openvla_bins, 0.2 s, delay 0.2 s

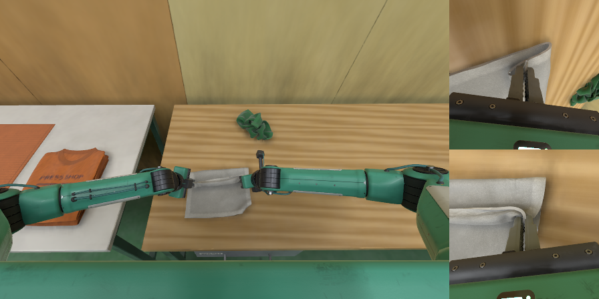R 89 130 835, -29 17 94, 94 -14 31, 4. L -139 138 829, 29 17 94, 18 -98 12, 4. Base. Head 0 52. Camera 1575, 0 -61 -79

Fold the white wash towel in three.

128 123 127 128 128 128 0 128 123 127 128 128 128 0 128 128 128 128 128
